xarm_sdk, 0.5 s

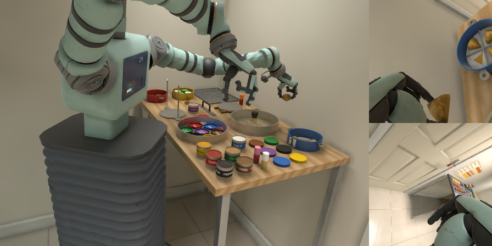R 443 -181 305, -6 -20 -98, 96 -26 -1, 28, tips 12 11 105, 12 67 105, 6 36 62. L 618 403 161, 4 40 -91, -100 9 0, 22, tips 13 -15 105, 12 -63 105, 6 -37 57. Base. Camera 477 -829 503, -23 90 -38, 97 26 3
right.set_servo_cartesian([442.6, -180.8, 305.4, -179.7, 12.3, 74.7])
right.set_gripper_position(299)
right.move_thumb(12.5, 10.7, 104.6)
right.move_index(12.4, 66.9, 105.3)
right.move_middle(5.6, 36.3, 61.8)
left.set_servo_cartesian([618.2, 403.2, 161.4, 179.9, 23.8, -95.3])
left.set_gripper_position(229)
left.move_thumb(13.4, -15.4, 104.7)
left.move_index(12.2, -62.7, 105.5)
left.move_middle(5.6, -36.8, 57.1)
base.move(0.0, 0.0, 0.0)

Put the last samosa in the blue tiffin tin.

right.set_servo_cartesian([441.9, -182.0, 305.6, -179.7, 12.3, 74.7])
right.set_gripper_position(305)
right.move_thumb(12.5, 9.8, 104.6)
right.move_index(12.4, 66.4, 105.3)
right.move_middle(5.6, 36.3, 61.9)
left.set_servo_cartesian([617.6, 402.3, 162.2, 179.9, 23.8, -95.3])
left.set_gripper_position(71)
left.move_thumb(13.3, -19.5, 104.4)
left.move_index(13.0, -58.2, 104.3)
left.move_middle(5.6, -36.8, 57.3)
base.move(57.1, -72.9, 0.1)
